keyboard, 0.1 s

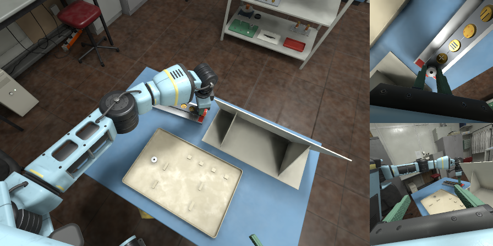R 107 494 -59, -52 7 85, 85 4 52, 110. L 73 725 456, 0 100 -1, -13 1 99, 24. Base. Camera 783, 1 88 47, 100 -1 0

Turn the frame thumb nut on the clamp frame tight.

L> x24
